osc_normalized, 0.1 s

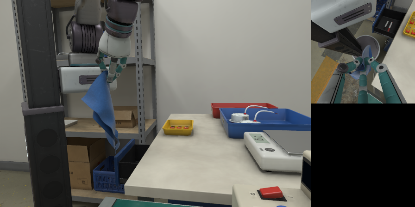R 47 -238 983, 3 62 -78, 65 -61 -45, 1, tips 0 -8 124, 6 4 124, -5 3 124. Camera -153 -757 987, 54 83 -14, 83 -55 -3

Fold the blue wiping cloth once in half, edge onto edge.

[0.000, 0.000, 0.000, 0.000, 0.000, 0.000, 0.16, 0.000, 0.000, 0.000, 0.000, 0.000, 0.000, 0.000, 0.000, 0.000]
